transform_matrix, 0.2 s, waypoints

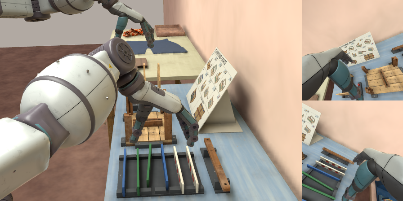R 607 -309 196, 1 12 -99, 96 -28 -2, 119, tips 21 -14 152, 30 130 154, 6 130 155. L 675 216 316, 0 0 -100, -100 0 0, 119, tips 22 14 152, 30 -130 154, 6 -130 154. Base. Camera 353 -1053 623, 27 88 -38, 95 -30 -3
right matrix: 0.283 0.959 0.013 0.607 0.952 -0.283 0.120 -0.309 0.119 -0.022 -0.993 0.196; gripper: 0.119; thumb: 0.021 -0.014 0.152; index: 0.030 0.130 0.154; middle: 0.006 0.130 0.155
left matrix: 0.000 -1.000 0.000 0.675 -1.000 0.000 0.001 0.216 -0.001 0.000 -1.000 0.316; gripper: 0.119; thumb: 0.022 0.014 0.152; index: 0.030 -0.130 0.154; middle: 0.006 -0.130 0.154
base: 0.000 0.000 0.000

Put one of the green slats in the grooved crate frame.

right matrix: 0.292 0.956 0.008 0.613 0.950 -0.291 0.110 -0.273 0.107 -0.024 -0.994 0.195
left matrix: 0.000 -1.000 0.000 0.675 -1.000 0.000 0.000 0.216 0.000 0.000 -1.000 0.316
